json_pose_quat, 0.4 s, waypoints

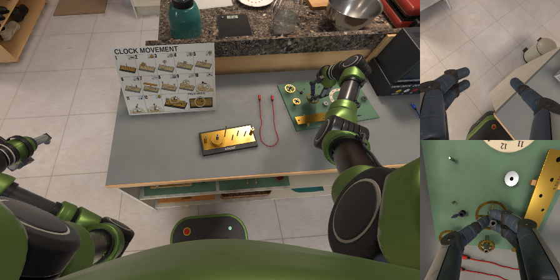R 673 -542 67, 0 -1 -100, -94 -34 0, 0, tips 0 -9 145, 12 8 147, -12 7 147. L 389 535 236, 39 38 -84, 70 -71 0, 67, tips 0 43 145, 12 -41 147, -12 -41 147. Base. Camera 96 -5 822, 44 -3 -90, -7 -100 0
{"right": {"position": [0.673, -0.542, 0.067], "rotation": [0.002, 0.820, -0.573, 0.003], "gripper": 0.000, "thumb": [0.000, -0.009, 0.145], "index": [0.012, 0.008, 0.147], "middle": [-0.012, 0.007, 0.147]}, "left": {"position": [0.389, 0.535, 0.236], "rotation": [0.107, -0.887, -0.365, -0.263], "gripper": 0.067, "thumb": [0.000, 0.043, 0.145], "index": [0.012, -0.041, 0.147], "middle": [-0.012, -0.041, 0.147]}, "base": [0.000, 0.000, 0.000]}

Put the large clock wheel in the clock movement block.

{"right": {"position": [0.672, -0.542, 0.085], "rotation": [0.000, 0.821, -0.571, 0.001], "thumb": [0.000, -0.004, 0.144], "index": [0.012, 0.004, 0.146], "middle": [-0.012, 0.004, 0.146]}, "left": {"position": [0.389, 0.534, 0.236], "gripper": 0.066, "index": [0.012, -0.041, 0.146], "middle": [-0.012, -0.041, 0.146]}}
